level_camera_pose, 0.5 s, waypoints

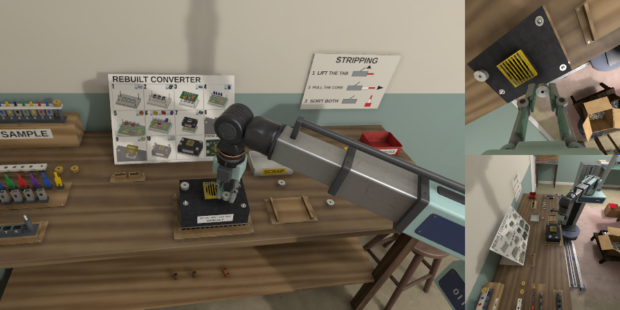R 40 612 563, 0 100 0, 94 0 -33, 23. Base. Camera 753, 6 64 76, 100 -9 0
R510653391500600500594500467023 B500500500

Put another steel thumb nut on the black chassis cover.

R493651391500600500591500541000
